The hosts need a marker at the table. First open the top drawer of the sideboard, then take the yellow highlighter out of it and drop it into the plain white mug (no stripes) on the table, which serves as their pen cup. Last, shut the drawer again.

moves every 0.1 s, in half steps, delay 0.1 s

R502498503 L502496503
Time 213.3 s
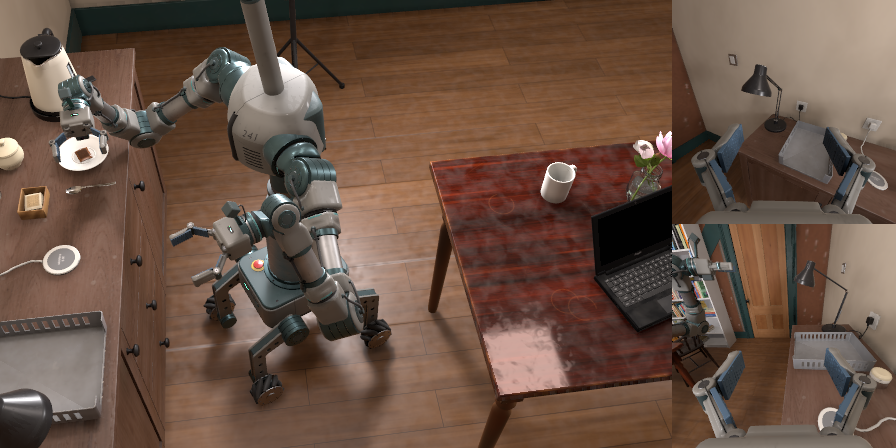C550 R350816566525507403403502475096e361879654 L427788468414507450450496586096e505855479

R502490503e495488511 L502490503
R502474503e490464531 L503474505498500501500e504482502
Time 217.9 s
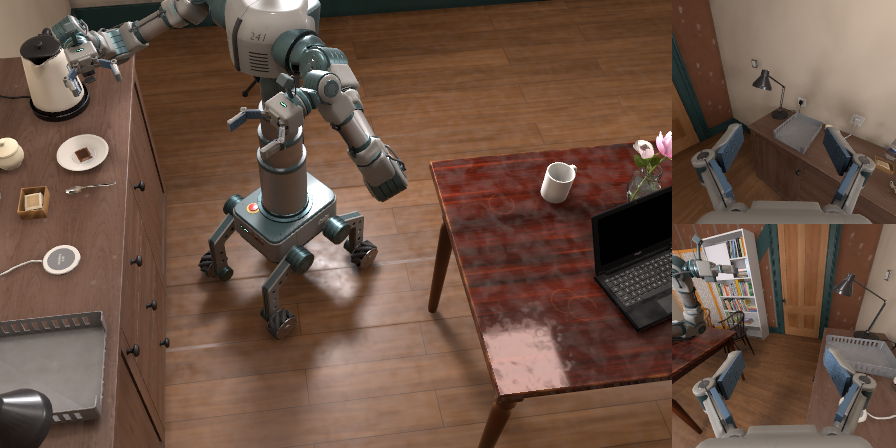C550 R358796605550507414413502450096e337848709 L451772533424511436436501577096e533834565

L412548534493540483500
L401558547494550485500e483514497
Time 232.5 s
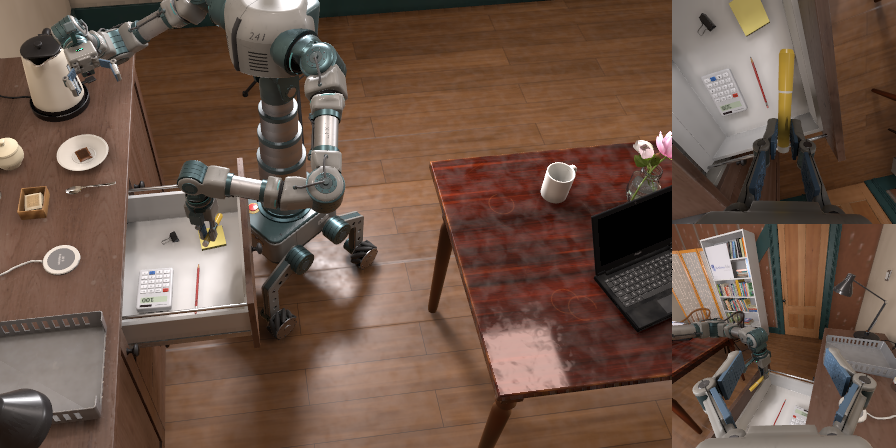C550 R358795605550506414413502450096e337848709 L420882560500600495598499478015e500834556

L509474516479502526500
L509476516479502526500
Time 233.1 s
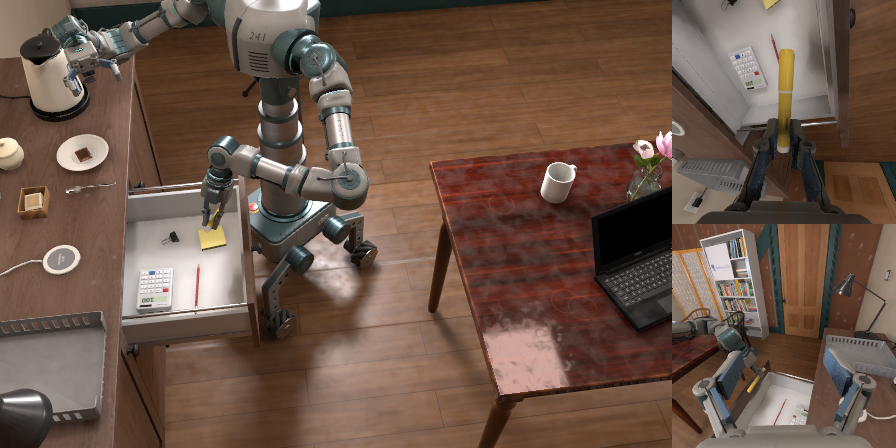C550 R358796605550506414413502450096e337848709 L422876565475594475595519475015e512832557

hold
hold
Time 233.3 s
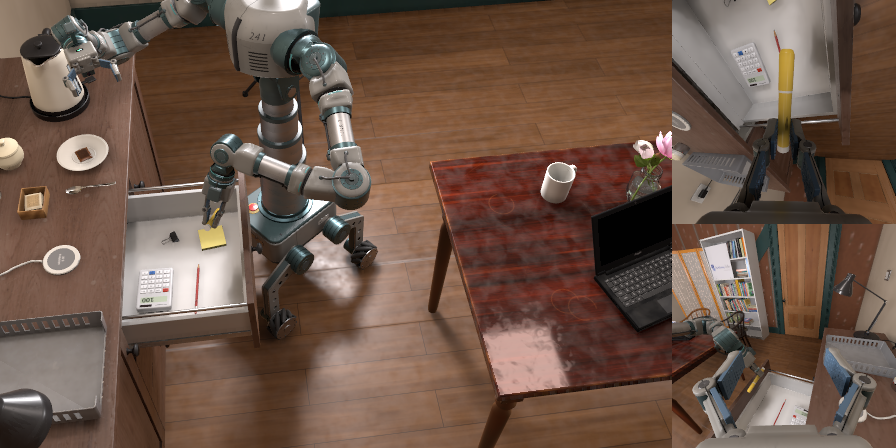C550 R358796605550507414413502450096e337848709 L422875565473593474595520475015e512832557

B497499503
B489498513
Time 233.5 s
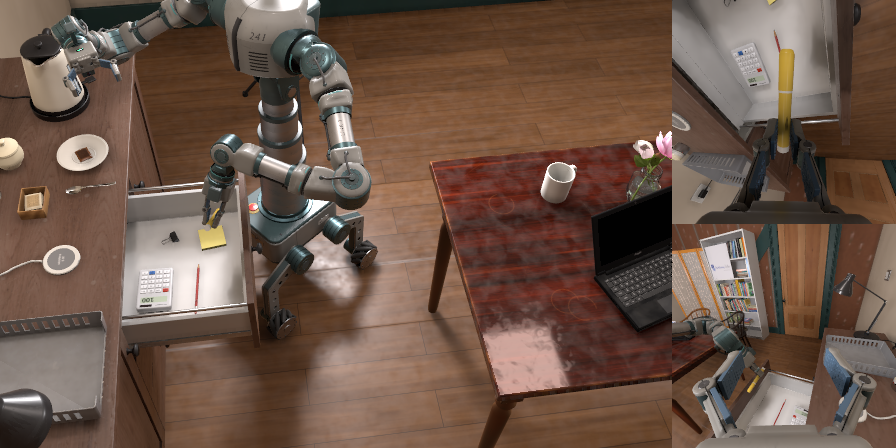C550 R358796605550507414413502450096e338848709 L422875565474593474595520475015e513832558

B477497526
B466495538
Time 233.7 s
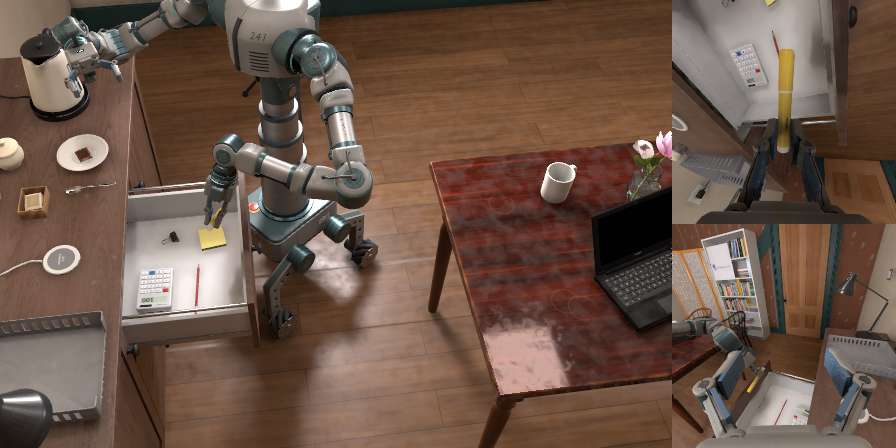C550 R361796604552507415415503448096e339848709 L426876566475593474595520478015e520832563

B455493550
L505494507498500501500 B447491560
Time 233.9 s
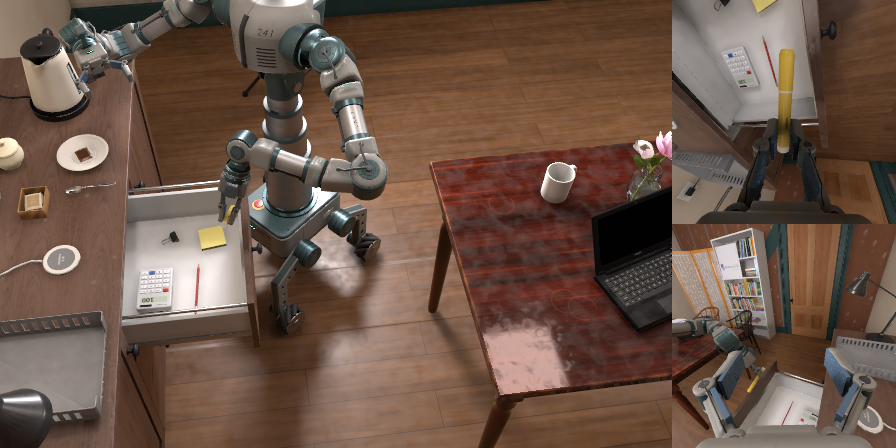C550 R372796605558507419418502442096e343848707 L439875571476593472597520484015e534832576

B441489567
B438488571
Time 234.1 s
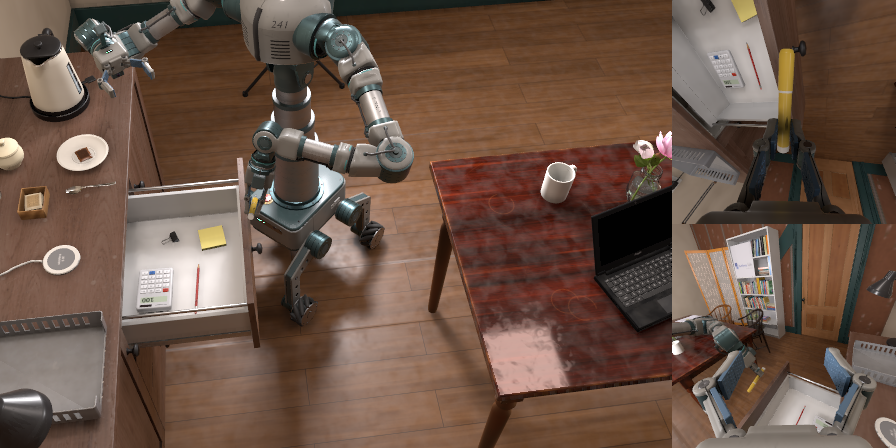C550 R388796607565507424424502435096e349848706 L458875580479593470598520493015e553832595

B437489572
B438489571
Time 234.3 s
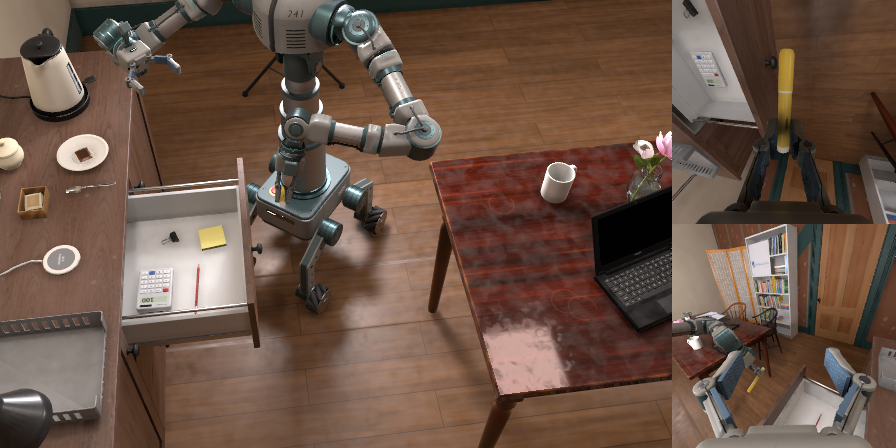C550 R401795610571507430430502429096e352848706 L472875589481593468598520501015e561832605

B442490567
B449491559
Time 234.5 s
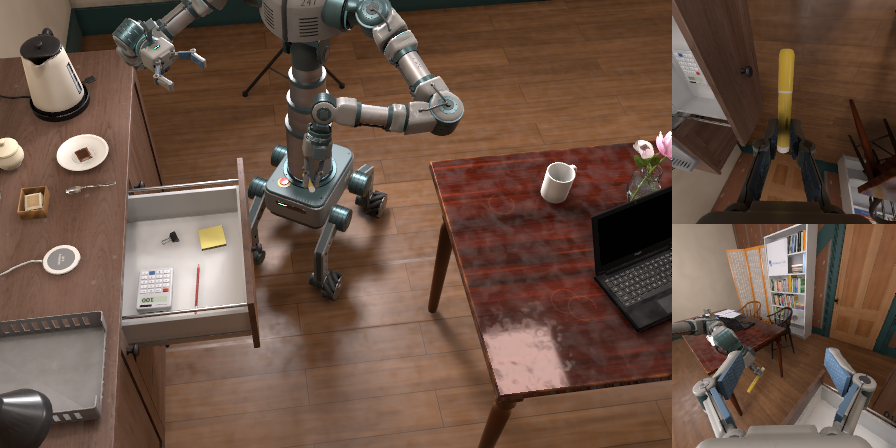C550 R421795618580507440440502420096e361848706 L495875606485593466597520514015e583832639

B457493548
B467495537
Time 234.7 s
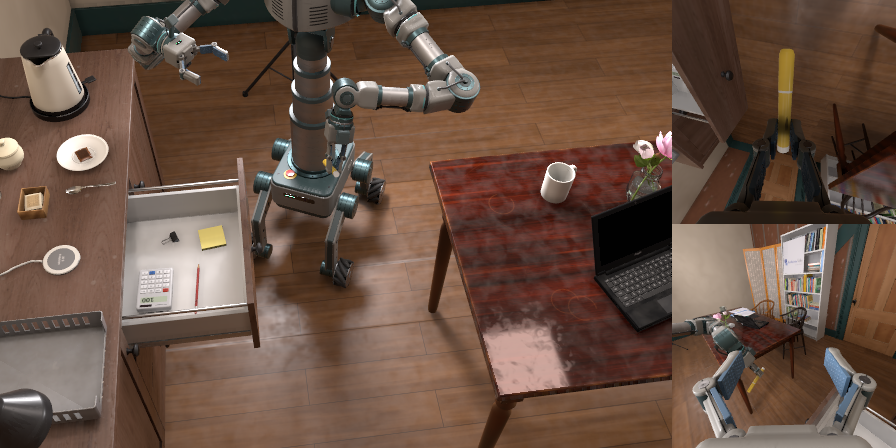C550 R433795624585507447447502415096e366848706 L508875618488593464595521522015e592832657

B479497525
B491499511
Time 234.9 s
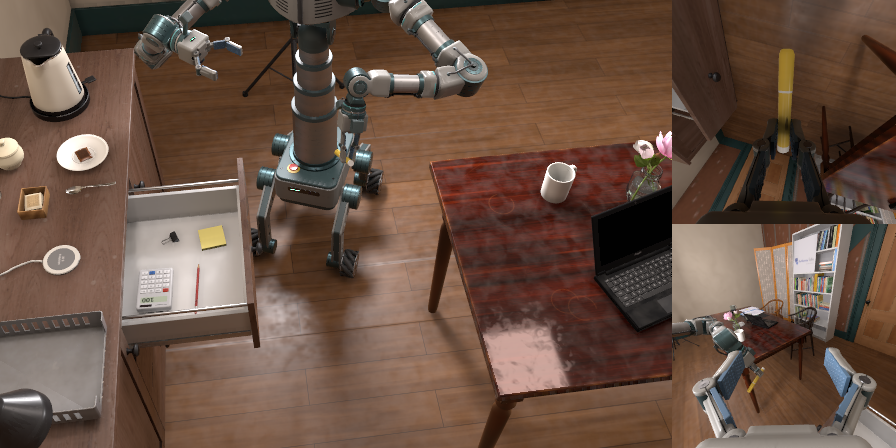C550 R439795628587506451451502413096e368848706 L514875626490593464594520527015e596832667

hold
hold
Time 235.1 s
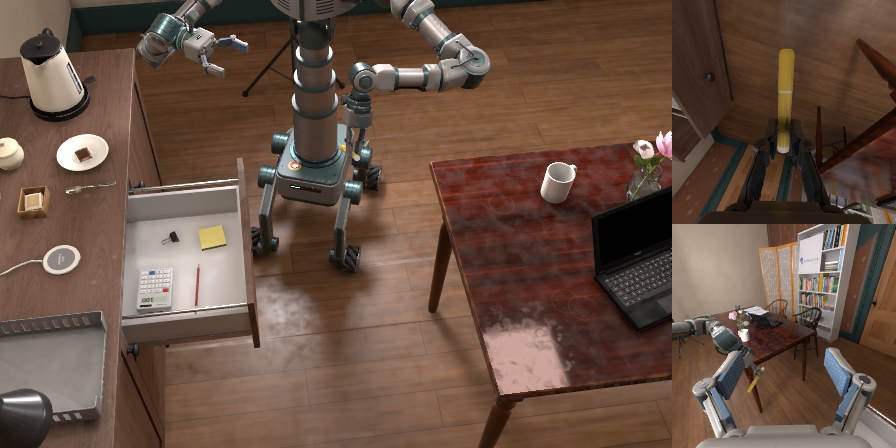C550 R440795628588506452452502412096e368848706 L516875628491593464594520528015e597832668

hold
hold
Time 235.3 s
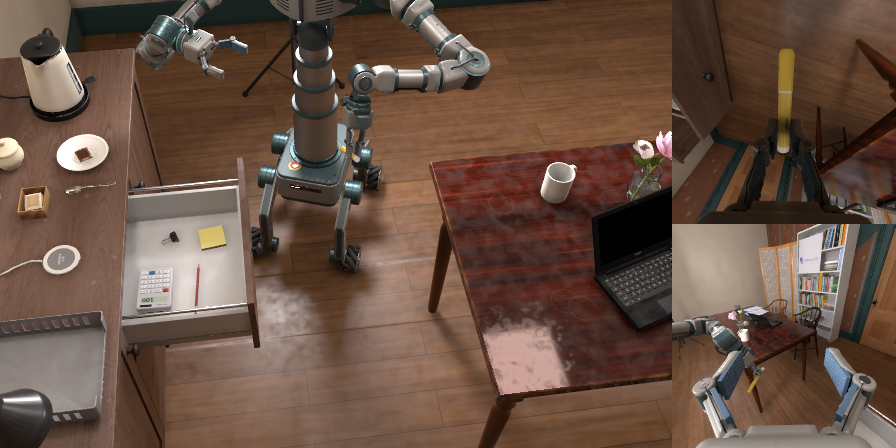C550 R440796627588507452452502412096e368848706 L516876627491593464594520528015e597832668

hold
hold
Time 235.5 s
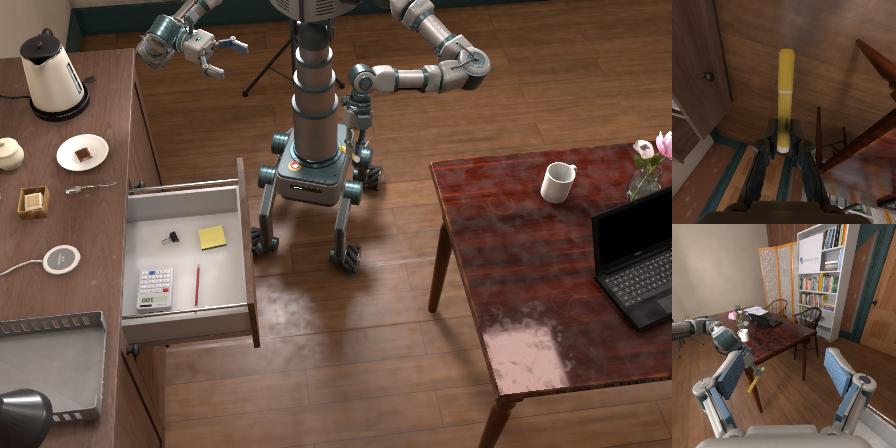C550 R441795628588506452452502412096e368848706 L516875627491593464594520528015e597832668

hold
R501514502500498507500 L520494501498494497500
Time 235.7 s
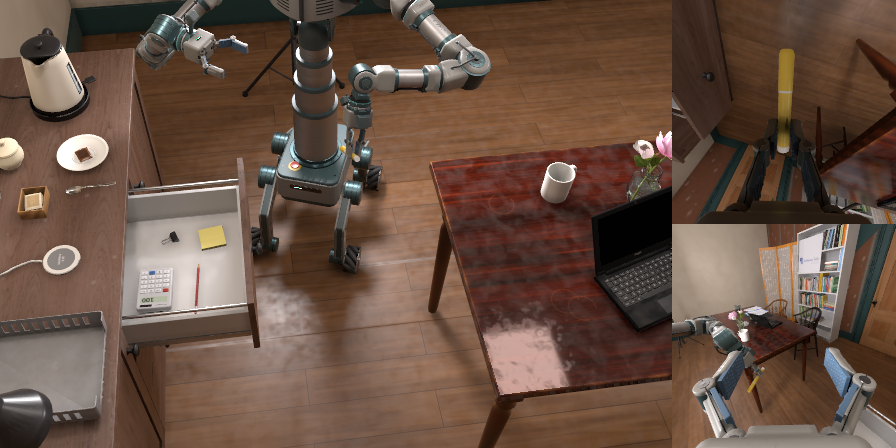C550 R440796628588507452452502412096e368848706 L516875627491593464594520528015e597832668

R506534501501496519500 L545488498496488491500
R512558499500494532500 L573484493493482486500
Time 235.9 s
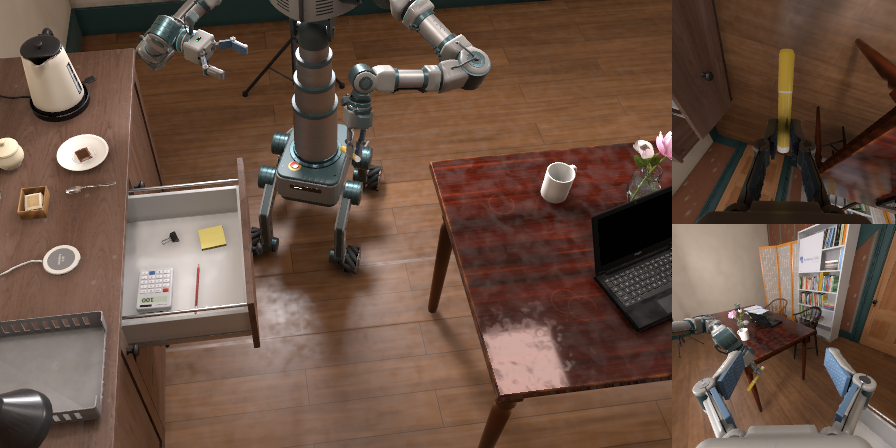C550 R441798628588510453453500412096e368847706 L519875627494593463593519531015e599831669

R515582497501492543460 L596482492492476481500
R517604493503490554460 L608480491491474480500
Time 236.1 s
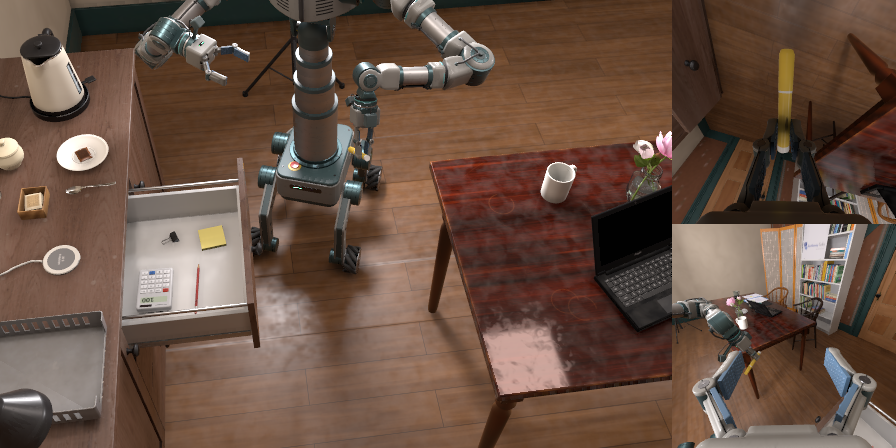C550 R442806627587522455455494411096e367846706 L528873626502592460592514537015e603828673

R517620493505488560460 L614478492490472478500
R517626493504486563460 L616478493490472478500
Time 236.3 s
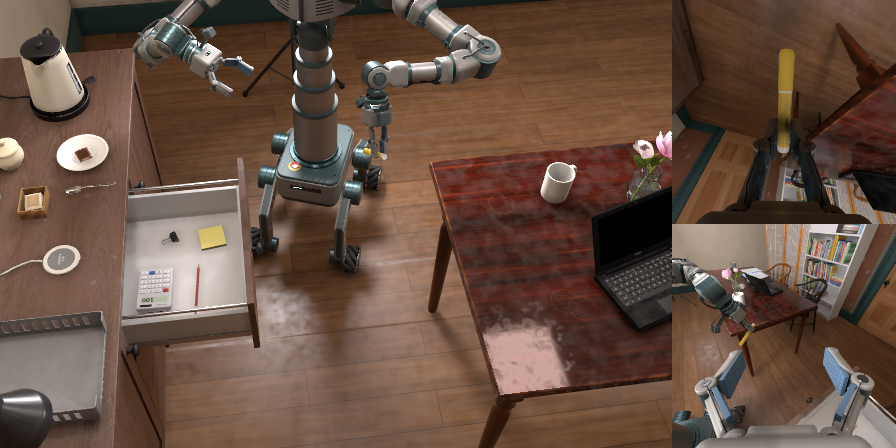C550 R444818626582540459461486409082e367844704 L540871625513590457589509546015e608824677

R515626494505486564460 L616478493490470478500
R513624494505484564460 L615476494490470478500
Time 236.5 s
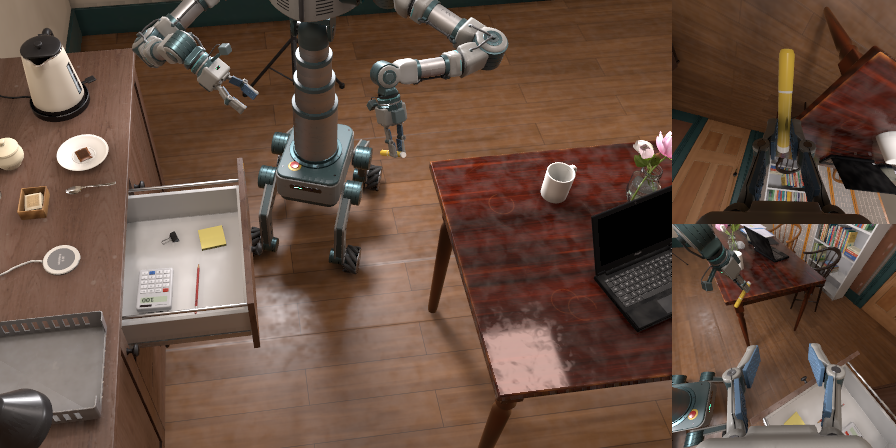C550 R446833625572559464471479407044e369842701 L552869624525586456584504555015e612821682

R510626493504484563464 L615476494490470478500
R511624495504484563500 L613476495490472478500
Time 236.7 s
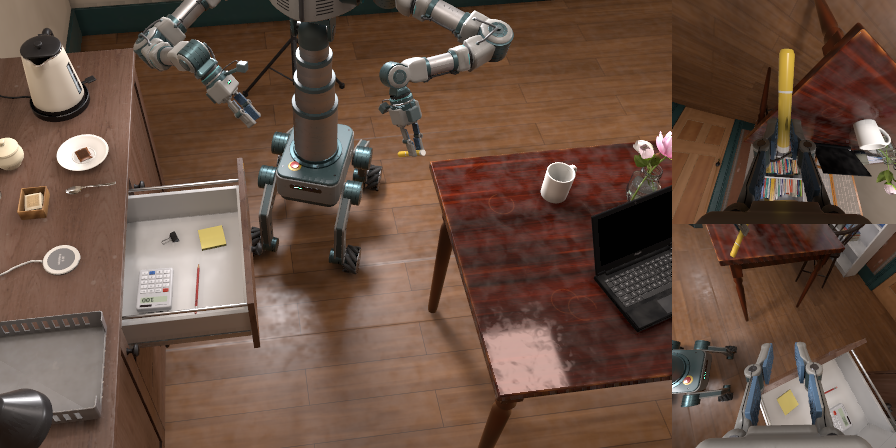C550 R448847624558575469482474405010e372840697 L565867623537582456577499564015e616818687

R509622496503484564500 L611476496489472481500
R508622497503484564500 L613476498489472481500
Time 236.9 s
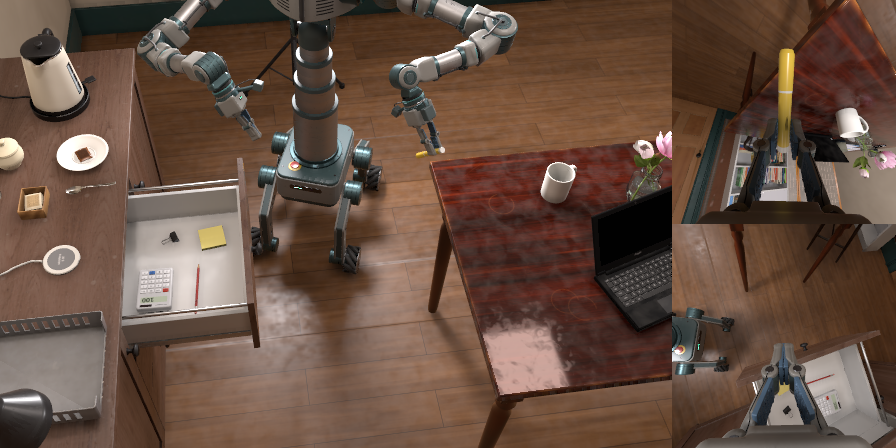C550 R449861623541587473494473404000e376840693 L578865622547577458570496571015e618814691

R508622497503484564500 L613474498488472479500
R508624497503484564500 L613474498488472479500
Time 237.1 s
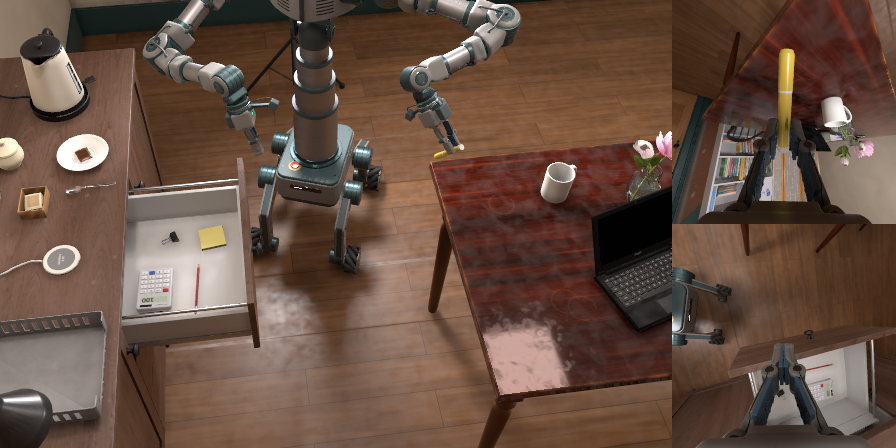C550 R450875622520595475507474404000e382840688 L590863622557572460562495579015e620812695

R509622499503484564500 L611474499487472482500
R507618500500482563500e594524464 L610476502487472482500
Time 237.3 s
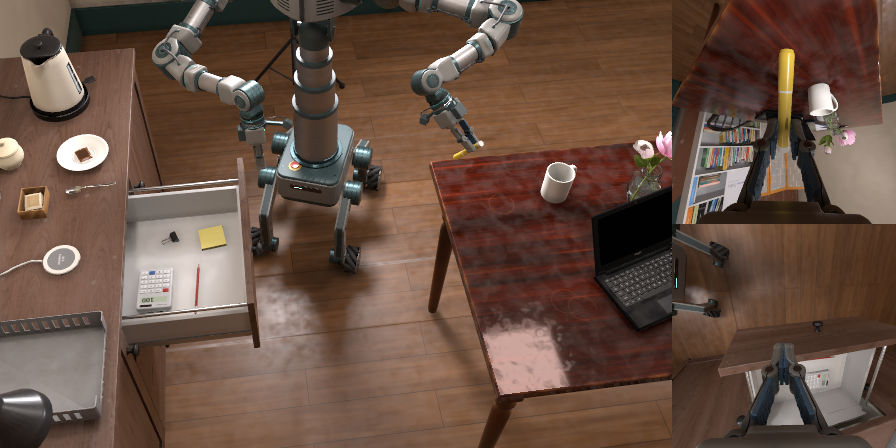C550 R451889621498597477519478404000e391842684 L603860622566566464553494585015e621809699

R508618502500482563500e604530472 L612476503487472482500
R507606503500484556500e603530480 L609474503487474482500
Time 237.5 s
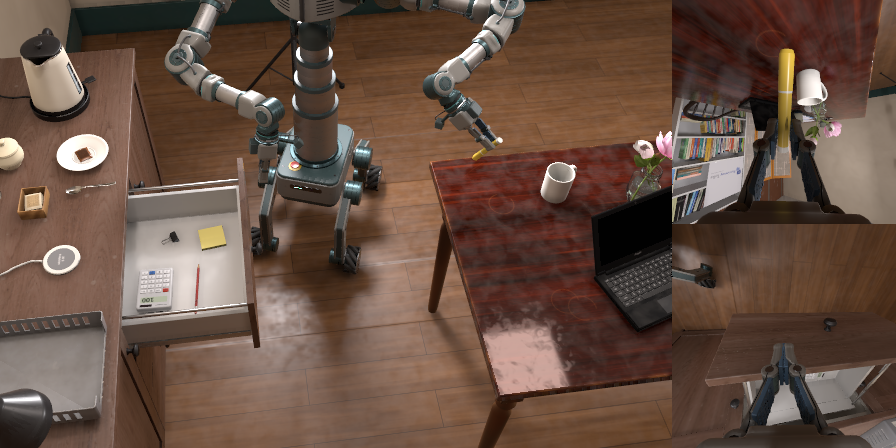C550 R452902621476594476530484406000e402845681 L615858622574560469543495590015e622807701

R506592505498484550500 L606474502487476482500
R503572508498488543500e588516490 L592476502489478484500
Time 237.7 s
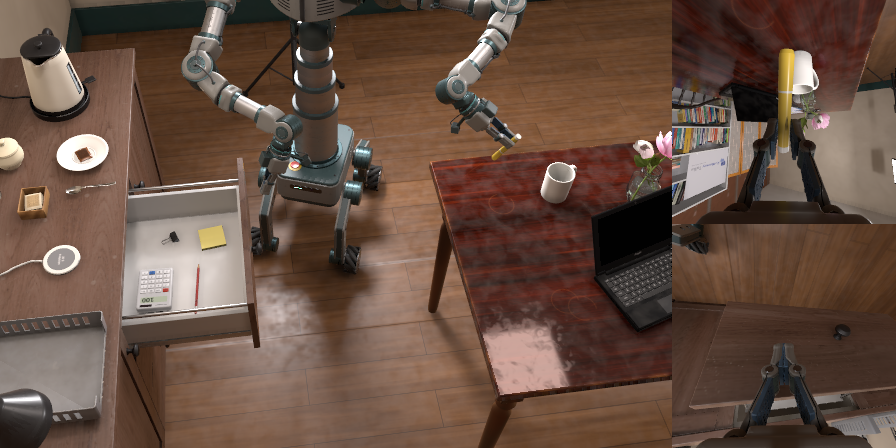C550 R452911621462589475537489408000e407846680 L625856622579555473535496593015e623807702

R503556508498490533500e578510493 L574480505491482487500
R502538503498492521500e559508498 L554484504493486490500
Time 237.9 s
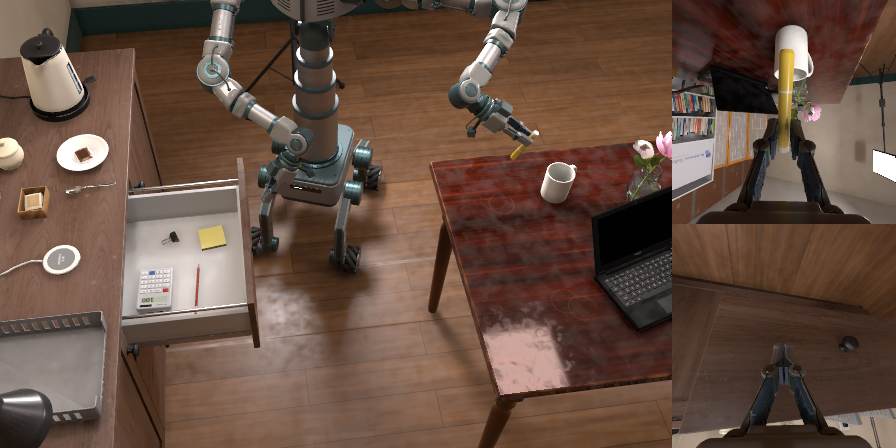C550 R453921621447579471543497410000e420849679 L637854622585548479525498597015e623806704

R501524504499494513500e542506500 L534488503495492493500
L514492503
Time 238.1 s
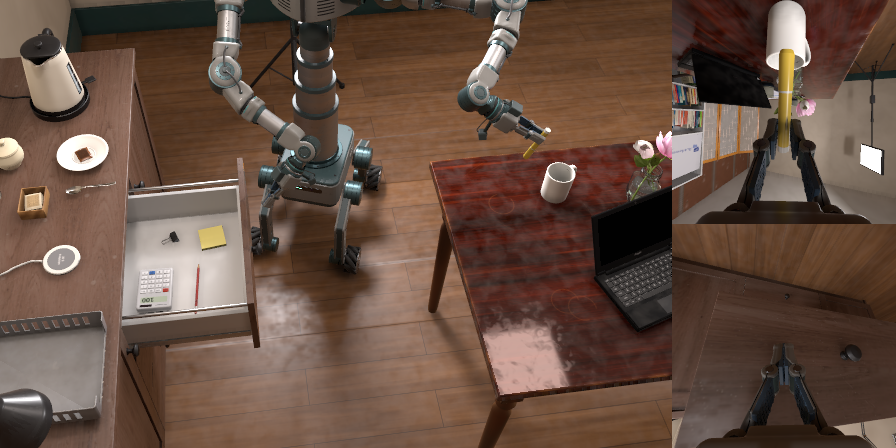C550 R453925621442575469546499411000e424849679 L643852622588545482521499598015e623806704

R499500503
hold
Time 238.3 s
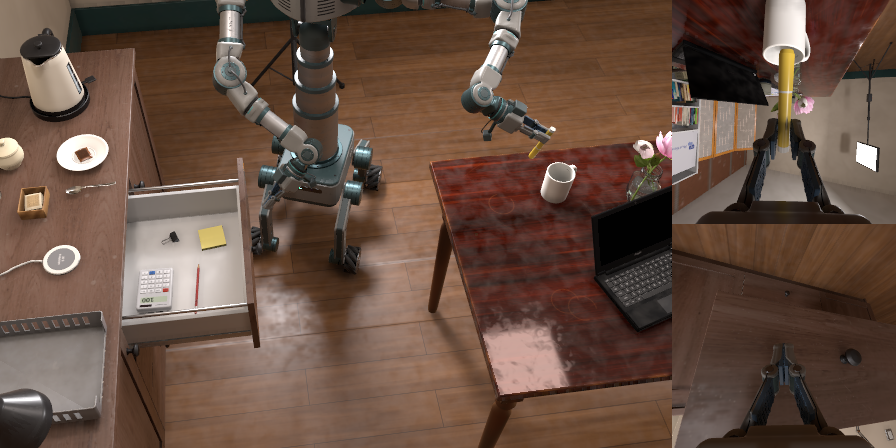C550 R453926621441574469547500412000e425849679 L644852622588544482520500598015e623806704

R499498503
hold
hold
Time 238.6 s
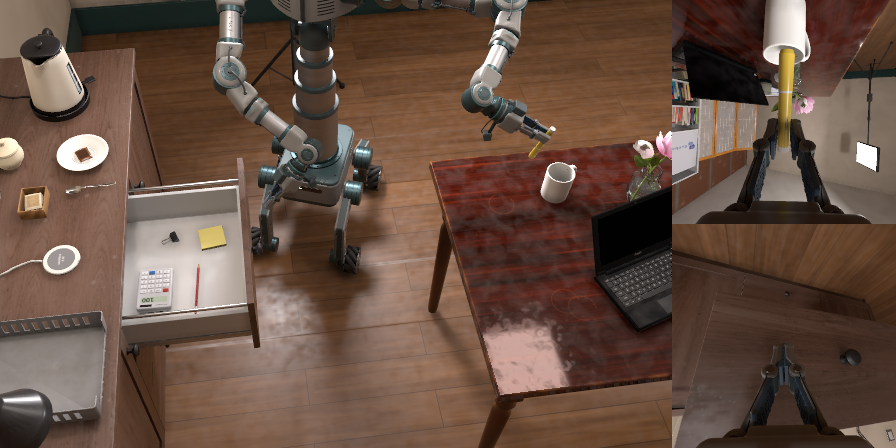C550 R453926621441575469547500412000e425849679 L644852622588544482520500598015e623806704

R498494504
hold
R498494504
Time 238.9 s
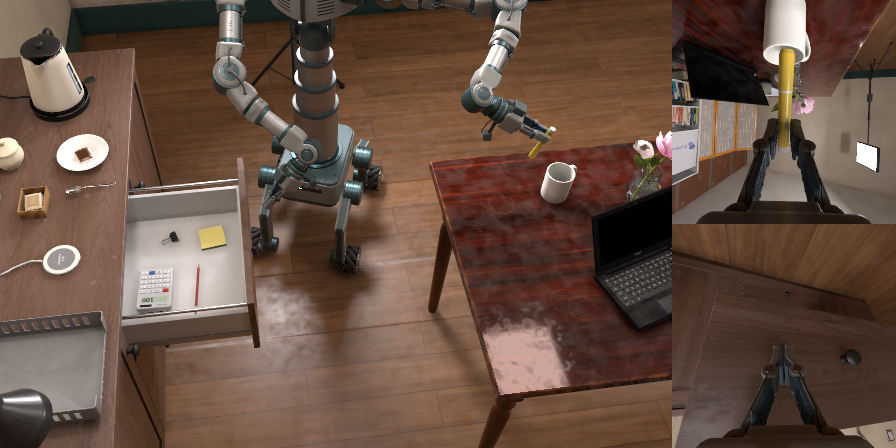C550 R453926622441575469547500412000e424849679 L644852622588544482520500598015e623806704

hold
hold
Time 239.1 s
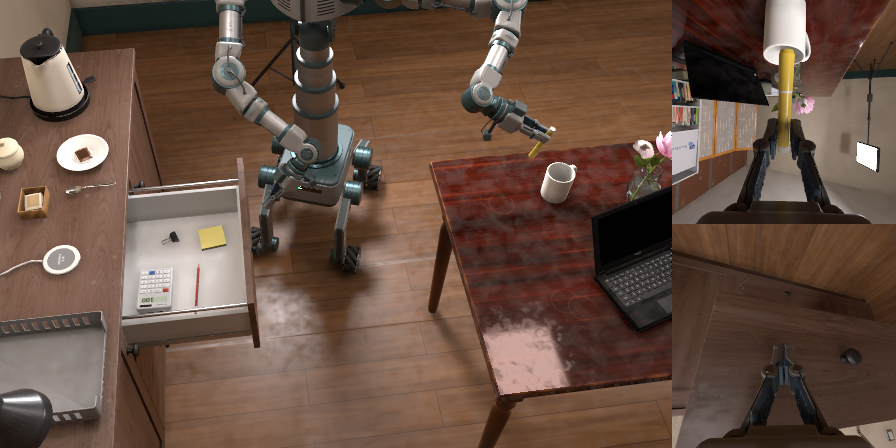C550 R453926622441575469547500412000e424849679 L644852622588544482520500598015e623806704

hold
L516500499
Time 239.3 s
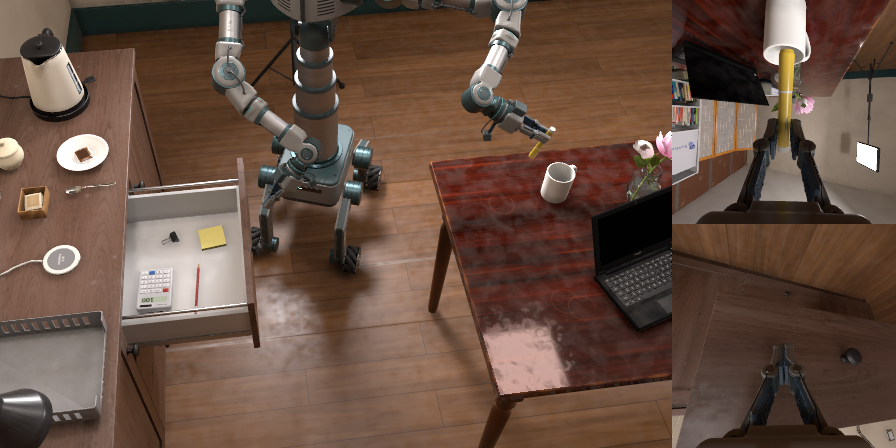C550 R453926622441575469547500412000e424849679 L644852622588544482520500598015e623806704

L536502492
L553506488
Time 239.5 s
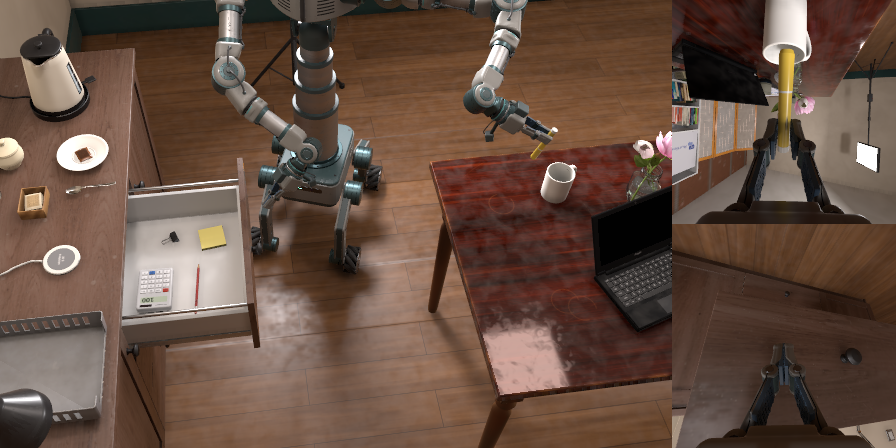C550 R453926622441575469547500412000e424849679 L648853621588544482520500598015e623806704

L563506486497500499500
L566508486
